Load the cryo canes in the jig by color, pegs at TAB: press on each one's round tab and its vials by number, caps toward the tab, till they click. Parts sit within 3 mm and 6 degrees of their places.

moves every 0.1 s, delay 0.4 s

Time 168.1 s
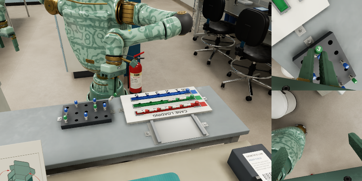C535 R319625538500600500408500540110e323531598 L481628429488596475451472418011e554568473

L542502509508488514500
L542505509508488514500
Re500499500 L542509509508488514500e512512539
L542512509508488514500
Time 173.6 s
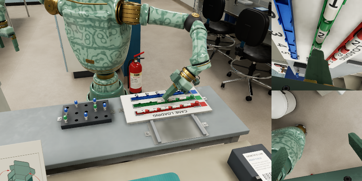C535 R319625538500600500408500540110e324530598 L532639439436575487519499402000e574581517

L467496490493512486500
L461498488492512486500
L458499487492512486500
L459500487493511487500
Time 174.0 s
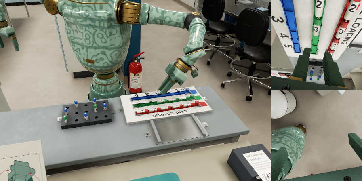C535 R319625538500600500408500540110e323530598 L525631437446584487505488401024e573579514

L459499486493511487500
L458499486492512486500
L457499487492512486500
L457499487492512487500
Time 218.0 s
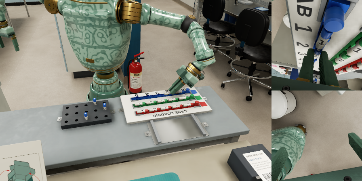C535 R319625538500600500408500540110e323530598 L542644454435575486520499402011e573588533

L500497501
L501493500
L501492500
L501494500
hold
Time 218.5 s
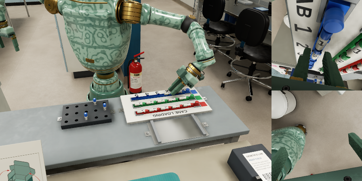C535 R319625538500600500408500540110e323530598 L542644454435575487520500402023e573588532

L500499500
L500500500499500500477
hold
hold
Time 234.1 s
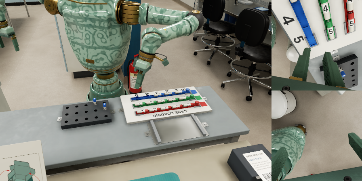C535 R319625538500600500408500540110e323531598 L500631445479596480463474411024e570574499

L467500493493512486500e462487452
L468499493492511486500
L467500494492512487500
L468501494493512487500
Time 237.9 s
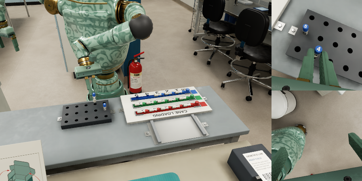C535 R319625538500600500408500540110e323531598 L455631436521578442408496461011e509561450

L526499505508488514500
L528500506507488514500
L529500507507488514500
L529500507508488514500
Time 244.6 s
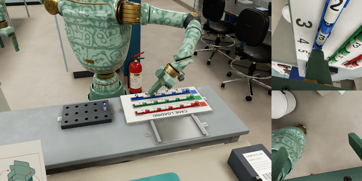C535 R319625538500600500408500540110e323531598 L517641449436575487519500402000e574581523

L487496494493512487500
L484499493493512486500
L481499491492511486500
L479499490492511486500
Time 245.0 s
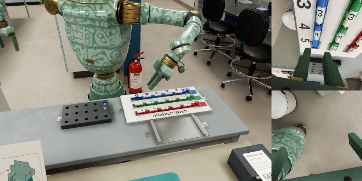C535 R319625538500600500408500540110e323531598 L515632448445583487507490401024e574579520

L478499490493512487500
L477499490493512487500
L478499490492511486500
L477499490492512486500
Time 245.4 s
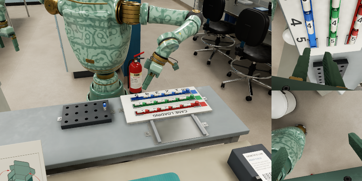C535 R319625538500600500408500540110e323531598 L508631445461591486487479403024e573576508

L477500490493512486500
L477500490493512487500
L477499490492511487500
L478499490492511487500
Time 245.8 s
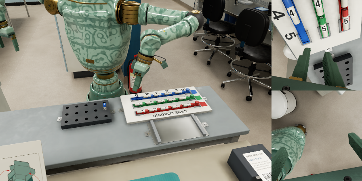C535 R319625538500600500408500540110e323531598 L498631441477595481466474410024e567573493

L477500491492512486500e472492465
L477500491493512486500e469491466
L478500490493511486500e469493469
L478501490493511487500e468495472
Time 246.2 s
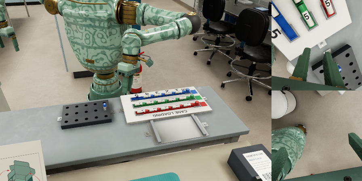C535 R319625538500600500408500540110e323531598 L488631436492596473446473420024e558571477

L478502491492512487500
L480503491492512487500
L482505493492512486500
L484505494493512486500
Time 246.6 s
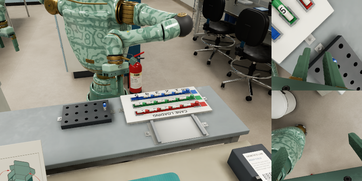C535 R319625538500600500408500540110e323530598 L479631432506593463429478433024e544568464

L488505496493511487500
L491504497493511487500
L495503499494509489500
L497502500495507492500
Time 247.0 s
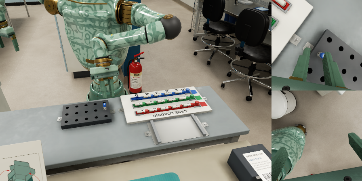C535 R319625538500600500408500540110e323531598 L470633429516586451415487449024e530567455

hold
hold
hold
L501504499
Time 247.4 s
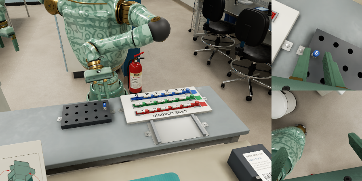C535 R319625538500600500408500540110e323531598 L467634427523577441407499463024e522568452

L501509499
L501514500
L500516501500501500500
L500512500
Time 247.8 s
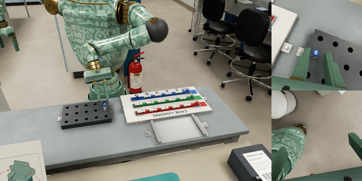C535 R319625538500600500408500540110e323531598 L467635427523576439406500465024e522569452

L500507500
L500503500
hold
hold
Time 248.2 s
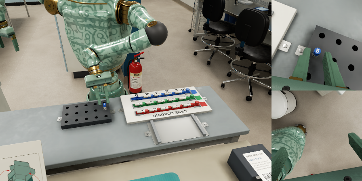C535 R319625538500600500408500540110e323531598 L467641427523576439406500465024e521572452

L501499501500500500476
hold
hold
L500500500
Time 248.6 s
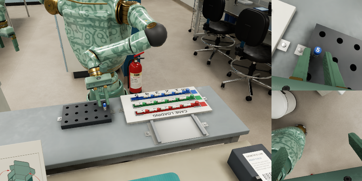C535 R319625538500600500408500540110e323531598 L467642427523576439406500465024e521573452

L500499500
L500493500
L500485500
L500475501501498502500
L501469501503495505500
L503474501505492509500
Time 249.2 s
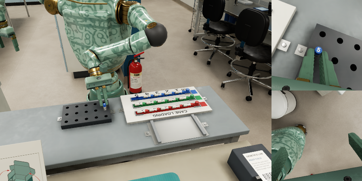C535 R319625538500600500408500540110e323531598 L467642427523576439406500465011e521572452

L505484501507489512500
L507492502507488514500
L509497504508488515500
L512499506508488515500
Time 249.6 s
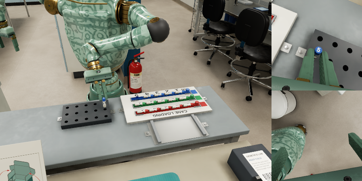C535 R319625538500600500408500540110e323531598 L467631427521579442408496461011e525566454

L515500508508487514500
L517500509508488514500
L518499509508488514500
L519500510508488514500
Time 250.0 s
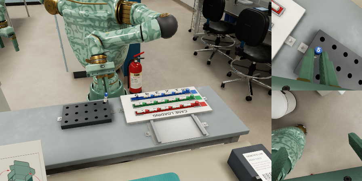C535 R319625538500600500408500540110e323531598 L470628429513588454418484445011e535566458

L519500510508488514500
L519500510508488514500
L518499510507488514500
L518500510507488514500
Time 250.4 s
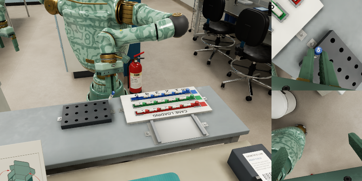C535 R319625538500600500408500540110e323531598 L477628432501594466434476429011e548568468

L519500511508488514500
L519500511508487514500
L519500510508488514500
L519502510508488514500
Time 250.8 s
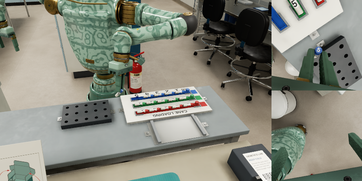C535 R319625538500600500408500540110e323531598 L485628436487596476453473416011e560571480

L519505510508488514500
L518509510508488514500
L517512510508488514500e510508531
L515514509507488514500e508508528
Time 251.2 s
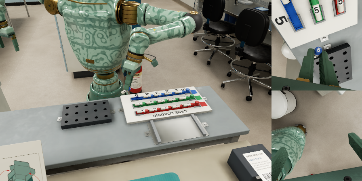C535 R319625538500600500408500540110e323531598 L493628440470594483474475407011e568573495

L513516508507488514500e506507524
L510515506507488514500e504504519
L508514505508488514500e503505515
L505510503506491511500e501504509
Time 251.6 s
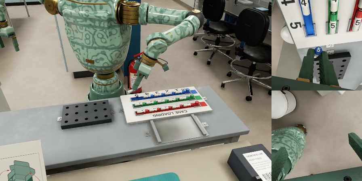C535 R319625538500600500408500540110e324531598 L500633444454588488496484401011e572576508

L503506501504493508500e501504507
L501503501502496504500
hold
hold
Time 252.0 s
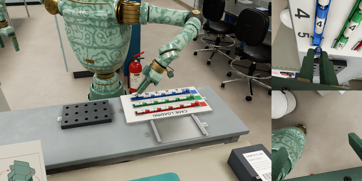C535 R319625538500600500408500540110e323531598 L504639447439578487515496401011e574578514

hold
L500503500
L501507501501500500500
L501508501
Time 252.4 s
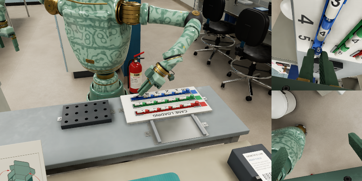C535 R319625538500600500408500540110e323531598 L505640447436575486520499402011e574578515

L500507500
L498505499
L497502499
L497502500
L499503500
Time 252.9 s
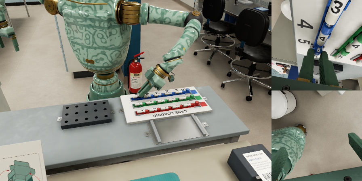C535 R319625538500600500408500540110e323531598 L505643447436575487520500402011e574578514

hold
L500502500500500500512
hold
hold
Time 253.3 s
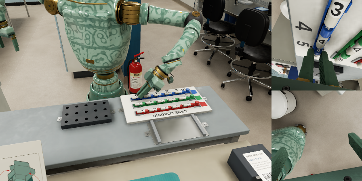C535 R319625538500600500408500540110e323531598 L504644447436575487520500402011e573578513

hold
L500499501
L500494500
L501490500
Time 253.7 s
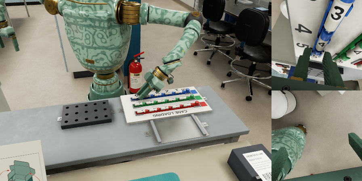C535 R319625538500600500408500540110e323531598 L504645446435575487520500402023e573578513

L501492501
L501496501
hold
hold
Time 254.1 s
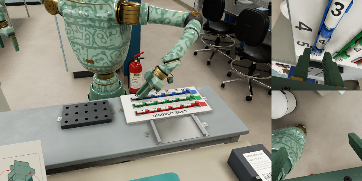C535 R319625538500600500408500540110e323531598 L504643446436575487520500402023e573578513

L500499500500500500477
hold
hold
L500500500
hold
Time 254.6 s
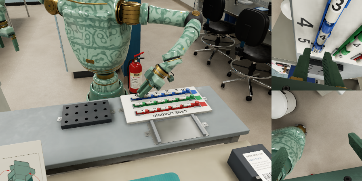C535 R319625538500600500408500540110e323531598 L504642447436575487520500402023e574578514

L499503500
L499507500
L499508500500500499500
L499509500500500498500
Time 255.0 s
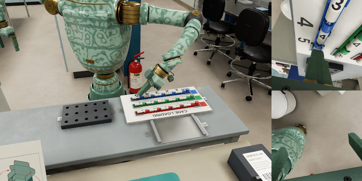C535 R319625538500600500408500540110e323531598 L504642447436575487520500402000e574578514

L499511500
L498511500
hold
hold
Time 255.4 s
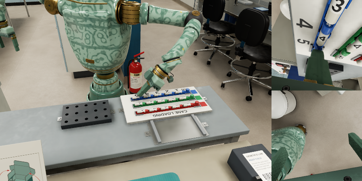C535 R319625538500600500408500540110e323531598 L504643447436576486520499402000e574578513

L500505500501500500500
L501498501
L501492501501500500500
L501484500e501501505
L502473501501500497500e500498506
L504464502501500493540e500496505
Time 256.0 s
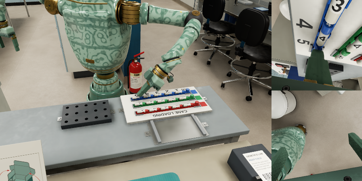C535 R319626538500600500408500540110e323531598 L504643447436575487520500402000e574578514

L511461506502500489540
L520460510503500487540
L530462515504500485540
L538466518504501485540
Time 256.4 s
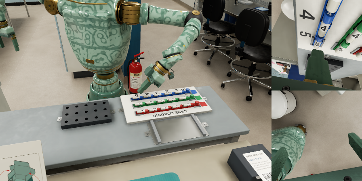C535 R319625538500600500408500540110e323530598 L505634447438577487520500402000e574577516

L541476520504501485522e501492517
L541487520504500485500
L541495520504500484500
L541498520504501484500
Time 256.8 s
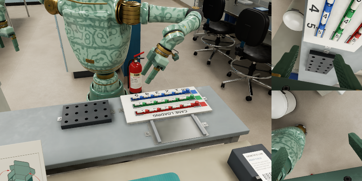C535 R319625538500600500408500540110e323531598 L515618452454588490520500402089e575572521

L537499519504501485500
L531500516503500485500e499492512
L521500510503500487500e500494505
L511500505502500491500
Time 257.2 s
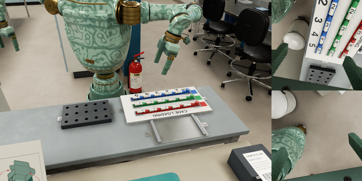C535 R319625538500600500408500540110e323531598 L532613459475597495520500402100e575569529

L504500502502500495500
hold
hold
hold
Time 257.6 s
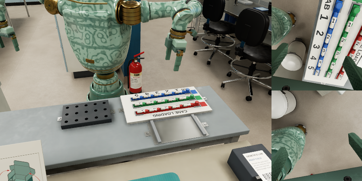C535 R319625538500600500408500540110e323531598 L543613465494600498520500402100e574566532

hold
hold
hold
hold
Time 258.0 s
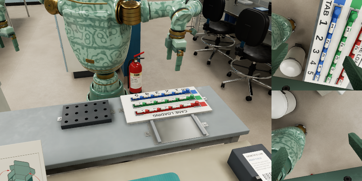C535 R319625538500600500408500540110e323531598 L543613465497600500520500402100e574565531

hold
hold
hold
hold
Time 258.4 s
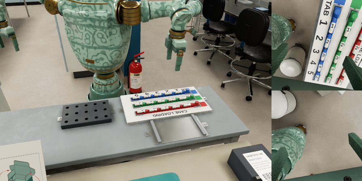C535 R319625538500600500408500540110e323531598 L543613465497600500520500402100e574565531

hold
hold
hold
hold
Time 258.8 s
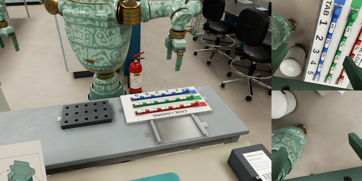C535 R319625538500600500408500540110e323531598 L543613465497600500520500402100e574565531

done
